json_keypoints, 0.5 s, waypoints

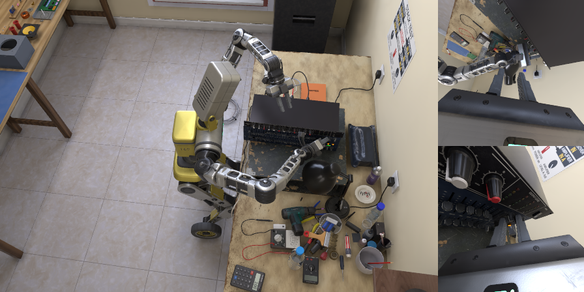R 606 5 987, 67 65 -35, 50 -6 86, 21. L 402 45 1205, 33 -54 -77, 85 53 0, 29. Base. Camera 247 -996 2587, -8 51 -85, 100 6 -6
{"right": {"points": [525.7, -73.6, 1028.8, 596.1, 6.1, 969.5, 616.6, 3.7, 1004.7]}, "left": {"points": [362.4, 109.5, 1297.7, 423.3, 57.9, 1204.8, 381.6, 31.8, 1205.0]}, "base": [0.0, 0.0, 0.000]}

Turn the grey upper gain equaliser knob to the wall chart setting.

{"right": {"points": [514.3, -73.3, 993.4, 603.7, 4.2, 964.7, 607.7, 3.8, 1005.3]}, "left": {"points": [362.3, 109.2, 1297.9, 423.2, 57.5, 1205.0, 381.5, 31.5, 1205.2]}}
